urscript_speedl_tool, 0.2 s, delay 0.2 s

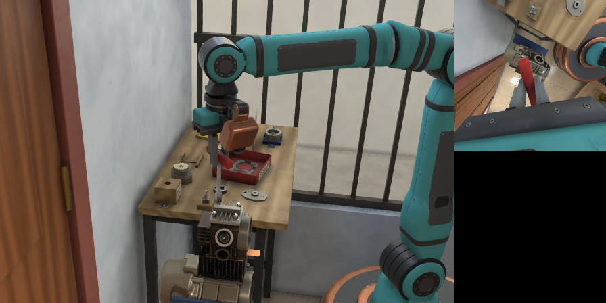R -5 490 1014, 0 100 0, 87 0 49, 18. Base. Camera 712, 1 42 91, 100 -3 0

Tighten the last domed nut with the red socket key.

speedl(in_tool([0.000, -0.001, 0.020, 0.00, 0.01, 0.63]), a=5)
rq_move(255)
set_base([0.000, 0.000, 0.00])
